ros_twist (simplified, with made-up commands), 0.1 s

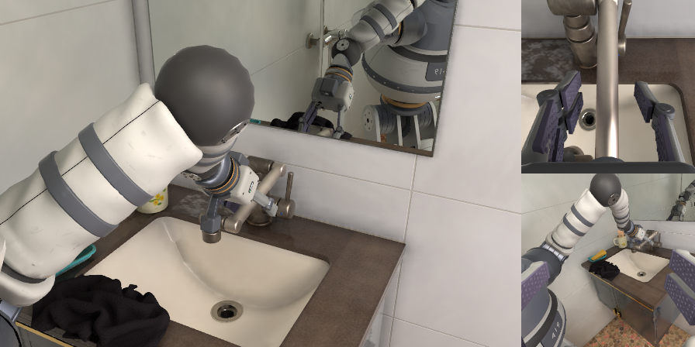R 292 -86 1125, -10 99 -7, 97 8 -21, 120. L 421 551 876, 50 50 -71, 71 -70 0, 60. Camera 176 -236 1353, 28 85 -45, 95 -31 0

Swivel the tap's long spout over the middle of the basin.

right_twist: {linear: {x: 0.000, y: 0.000, z: 0.000}, angular: {x: 0.00, y: 0.00, z: 0.00}}
right_gripper: {position: 0.120}
left_twist: {linear: {x: -0.048, y: -0.053, z: 0.167}, angular: {x: 0.00, y: 0.00, z: 0.00}}
left_gripper: {position: 0.060}
